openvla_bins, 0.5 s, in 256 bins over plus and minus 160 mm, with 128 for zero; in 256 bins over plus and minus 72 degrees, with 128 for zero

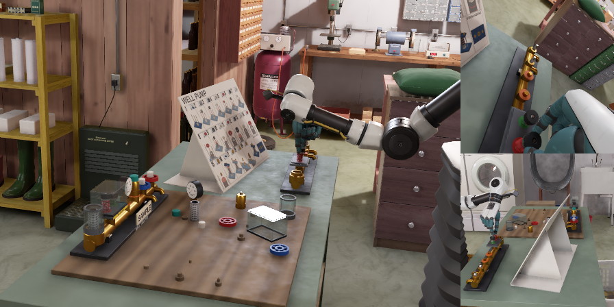R 217 -18 1812, -5 96 28, 43 -23 87, 6, tips 15 32 124, 15 62 125, 7 45 63, -10 43 56, -22 42 51. Base. Camera 1482, 4 -96 -28

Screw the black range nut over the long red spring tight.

128 128 129 131 73 112 46 127 112 131 126 144 132 128 126 133 128 126 132 128 127 131 128 128 128
